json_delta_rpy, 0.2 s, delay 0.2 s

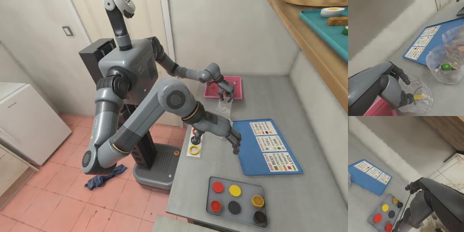R 500 -362 364, 1 0 -100, 100 8 1, 96, tips 17 -13 122, 29 106 123, 6 107 125, -18 107 121. L 544 190 97, 0 0 -100, -99 17 0, 12, tips 17 -26 123, 25 -66 125, 6 -44 74, -13 -41 66. Base. Camera 503 -676 780, -27 67 -69, 96 25 -13

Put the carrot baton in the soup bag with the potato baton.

{"left": {"position": {"x": 4.0, "y": 47.8, "z": 7.1}, "rotation": {"roll": 0.0, "pitch": -0.1, "yaw": 1.6}, "grip": 0.15, "index": {"index_x": 0.0, "index_y": -1.0, "index_z": 0.0}}}
